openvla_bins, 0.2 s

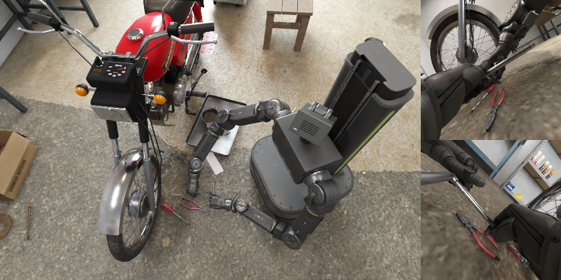R -83 321 1518, 5 72 69, -19 68 -70, 0, tips 8 45 99, 16 35 102, 6 38 54, -8 34 49, -18 33 44. L -5 333 1497, -55 10 83, 81 28 51, 0, tips 46 -84 66, 19 -39 47, 4 -38 44, -10 -36 39, -25 -37 43. Base. Camera 1551, -7 -47 -88

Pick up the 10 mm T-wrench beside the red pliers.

134 114 98 124 134 127 0 128 128 128 128 128 128 128 128 128 128 128 128 128 128 128 133 112 98 141 133 122 0 128 128 128 128 128 128 128 128 128 128 128 128 128 128 128 128 128 128
